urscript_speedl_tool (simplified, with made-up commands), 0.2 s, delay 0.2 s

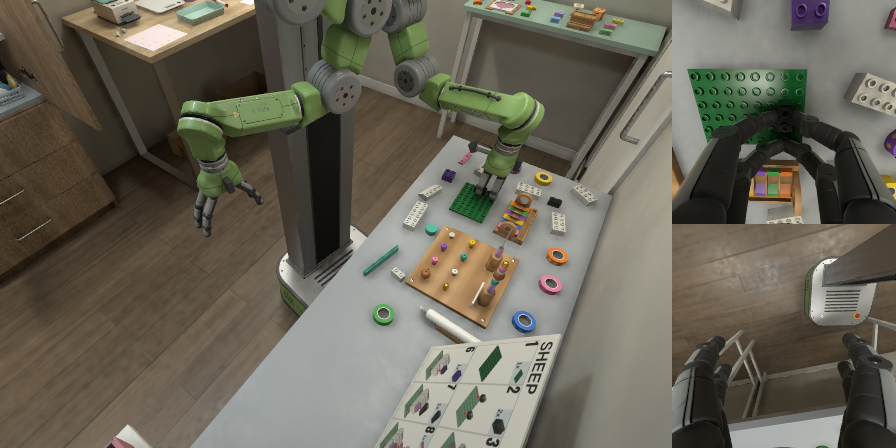R -260 684 619, 0 100 0, 73 0 68, 126, tips 18 -74 147, 18 74 147, -18 74 147, -18 -74 147. L 426 757 761, 0 100 0, 57 0 82, 8, tips 19 13 145, 18 -12 146, -18 -4 145, -18 4 145. Base. Camera 786, 0 76 65, 100 0 0

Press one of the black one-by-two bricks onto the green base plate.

right: speedl(in_tool([0.000, 0.000, 0.000, 0.00, 0.00, 0.00]), a=5)
right: rq_move(0)
right: set_thumb([0.000, 0.000, 0.000])
right: set_index([0.000, 0.000, 0.000])
right: set_middle([0.000, 0.000, 0.000])
right: set_ring([0.000, 0.000, 0.000])
left: speedl(in_tool([0.001, -0.004, 0.008, 0.00, 0.00, 0.00]), a=5)
left: rq_move(230)
left: set_thumb([0.000, 0.018, 0.001])
left: set_index([0.000, -0.017, 0.001])
left: set_middle([0.000, -0.017, 0.001])
left: set_ring([0.000, 0.017, 0.001])
set_base([0.000, 0.000, 0.00])
